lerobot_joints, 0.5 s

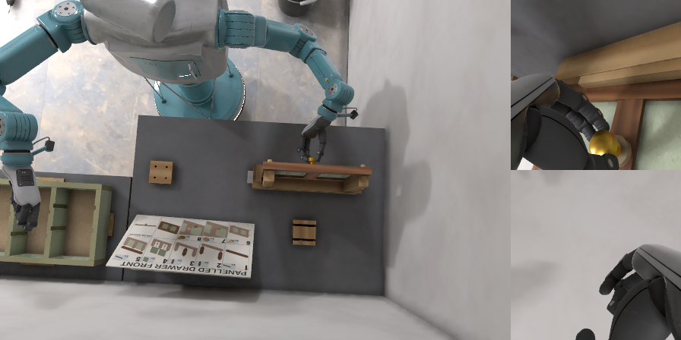R joints 119 45 -70 98 43 -67 5, 667 -242 1269, 75 -42 -51, 64 63 43, 29, tips 16 17 107, 16 77 108, 6 44 74. L joints -11 37 55 115 -84 74 8, 434 492 950, 100 0 0, 0 71 70, 23, tips 14 -28 124, 24 -66 125, 6 -66 125. Torso joints 221. Base. Camera 638 310 2244, -12 0 -99, -5 100 0
{"right_j1.pos": 118.6, "right_j2.pos": 44.5, "right_j3.pos": -70.5, "right_j4.pos": 98.3, "right_j5.pos": 43.0, "right_j6.pos": -66.9, "right_j7.pos": 5.3, "right_grip.pos": 30, "right_thumb_x.pos": 16.1, "right_thumb_y.pos": 16.7, "right_thumb_z.pos": 106.6, "right_index_x.pos": 15.9, "right_index_y.pos": 77.3, "right_index_z.pos": 107.7, "right_middle_x.pos": 6.3, "right_middle_y.pos": 43.8, "right_middle_z.pos": 74.4, "left_j1.pos": -11.2, "left_j2.pos": 37.1, "left_j3.pos": 54.9, "left_j4.pos": 115.4, "left_j5.pos": -84.3, "left_j6.pos": 74.5, "left_j7.pos": 8.5, "left_grip.pos": 24, "left_thumb_x.pos": 14.2, "left_thumb_y.pos": -27.7, "left_thumb_z.pos": 124.1, "left_index_x.pos": 23.6, "left_index_y.pos": -65.6, "left_index_z.pos": 124.8, "left_middle_x.pos": 6.3, "left_middle_y.pos": -65.9, "left_middle_z.pos": 124.7, "t1.pos": 220.9, "forward.pos": 0.0, "left.pos": 0.0, "turn_left.pos": 0.0}

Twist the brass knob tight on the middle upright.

{"right_j1.pos": 118.7, "right_j2.pos": 44.5, "right_j3.pos": -70.5, "right_j4.pos": 98.2, "right_j5.pos": 43.1, "right_j6.pos": -67.0, "right_j7.pos": 5.3, "right_grip.pos": 30, "right_thumb_x.pos": 15.4, "right_thumb_y.pos": 16.1, "right_thumb_z.pos": 107.1, "right_index_x.pos": 15.7, "right_index_y.pos": 77.9, "right_index_z.pos": 107.5, "right_middle_x.pos": 6.3, "right_middle_y.pos": 43.8, "right_middle_z.pos": 74.5, "left_j1.pos": -19.6, "left_j2.pos": 39.5, "left_j3.pos": 50.9, "left_j4.pos": 132.9, "left_j5.pos": -119.4, "left_j6.pos": 67.9, "left_j7.pos": -0.8, "left_grip.pos": 25, "left_thumb_x.pos": 13.8, "left_thumb_y.pos": -26.5, "left_thumb_z.pos": 124.3, "left_index_x.pos": 23.9, "left_index_y.pos": -66.4, "left_index_z.pos": 124.9, "left_middle_x.pos": 6.3, "left_middle_y.pos": -67.0, "left_middle_z.pos": 124.7, "t1.pos": 220.8, "forward.pos": 0.0, "left.pos": 0.1, "turn_left.pos": 0.0}
